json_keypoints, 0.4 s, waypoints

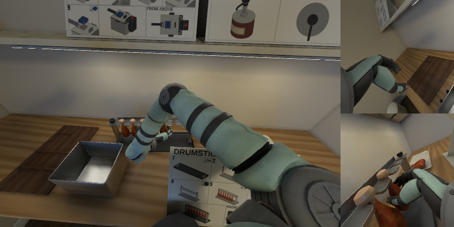R 503 -215 1011, 84 -46 -27, -48 -87 -1, 36, tips 12 15 105, 19 62 105, 6 65 106. L 462 276 1287, 25 2 -97, -71 -68 -20, 36, tips 13 -15 104, 20 -64 105, 5 -64 105. Base. Head -27 36. Camera 98 -38 1469, 69 -37 -62, -45 -89 2
{"right": {"points": [401.6, -159.4, 1043.6, 516.3, -190.6, 1011.7, 489.5, -239.2, 1010.9], "thumb": [11.9, 15.4, 104.7], "index": [19.4, 61.9, 105.4], "middle": [5.5, 65.1, 105.7]}, "left": {"points": [431.6, 272.8, 1403.0, 441.9, 256.6, 1281.2, 481.6, 294.7, 1292.5], "thumb": [12.7, -15.0, 104.1], "index": [20.1, -63.7, 104.9], "middle": [5.2, -63.6, 104.9]}, "base": [0.0, 0.0, 0.000], "head": [-0.470, 0.627]}

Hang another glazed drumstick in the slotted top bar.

{"right": {"points": [396.7, -156.4, 1044.4, 511.2, -188.2, 1012.6, 484.9, -235.8, 1011.8], "thumb": [13.0, 16.1, 104.8], "index": [20.4, 62.9, 105.4], "middle": [5.5, 62.7, 105.7]}, "left": {"points": [431.5, 272.6, 1403.0, 441.8, 256.6, 1281.3, 481.5, 294.7, 1292.6], "thumb": [13.2, -14.9, 104.2], "index": [20.2, -64.2, 105.3], "middle": [4.9, -63.4, 105.0]}, "base": [0.0, -0.1, 0.000]}
